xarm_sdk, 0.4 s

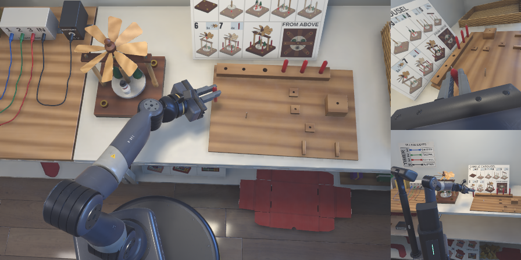R 383 -409 134, 26 -88 -40, -96 -29 0, 12. Base. Camera -93 -292 1156, 34 -3 -94, -27 -96 -7
arm.set_servo_cartesian([382.8, -408.9, 133.8, 179.4, -66.1, -72.8])
arm.set_gripper_position(96)
base.move(0.0, 0.0, 0.0)

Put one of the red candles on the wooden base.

arm.set_servo_cartesian([400.5, -308.2, 133.9, 179.5, -66.3, -75.7])
arm.set_gripper_position(59)
base.move(0.1, 0.1, 0.0)
